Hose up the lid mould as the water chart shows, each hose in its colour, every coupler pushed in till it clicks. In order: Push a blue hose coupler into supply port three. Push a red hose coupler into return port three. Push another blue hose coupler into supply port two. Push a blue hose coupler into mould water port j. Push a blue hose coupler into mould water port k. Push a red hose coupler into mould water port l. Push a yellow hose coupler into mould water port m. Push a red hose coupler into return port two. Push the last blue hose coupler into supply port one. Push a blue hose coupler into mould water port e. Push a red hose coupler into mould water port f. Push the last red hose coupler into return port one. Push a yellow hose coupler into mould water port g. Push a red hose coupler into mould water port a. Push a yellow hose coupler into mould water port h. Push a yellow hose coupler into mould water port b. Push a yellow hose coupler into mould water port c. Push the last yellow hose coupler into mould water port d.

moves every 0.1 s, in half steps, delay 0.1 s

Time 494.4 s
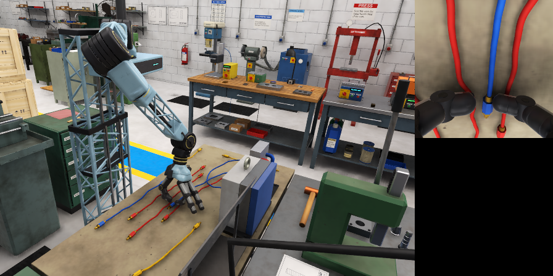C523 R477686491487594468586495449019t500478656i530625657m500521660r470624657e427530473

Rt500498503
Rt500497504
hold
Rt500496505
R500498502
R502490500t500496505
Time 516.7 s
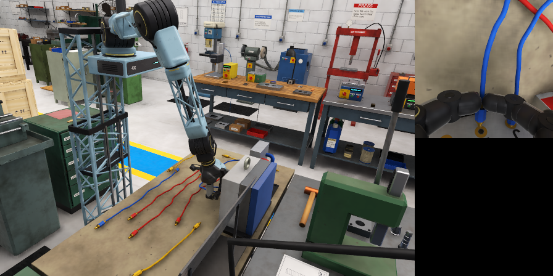C523 R528676499532593518544469584000t500485659i530599675m500508661r470595676e465503490

R513502497
R507504497
R505504497
R507504497
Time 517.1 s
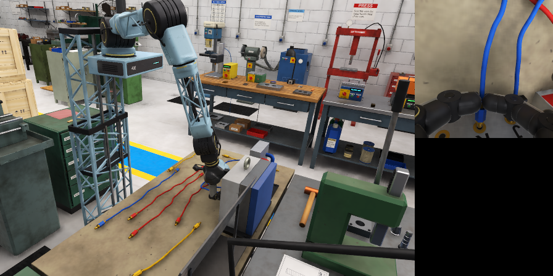C523 R531676498531593518544469584000t500485659i530595676m500508661r470594677e470503493

R509504498
R507502497
R505500495
R505498495t500506497m500490495
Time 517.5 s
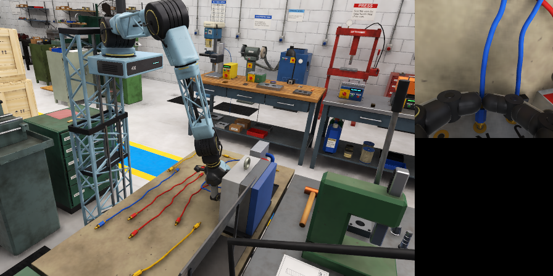C523 R532676498531593518544469585000t500485658i530595676m500508661r470594677e472503494

Rt500507496m500489493
Rt500508496m500488493
Rt500509495m500486492
Rm500485491
R507498497t500510494m500484490
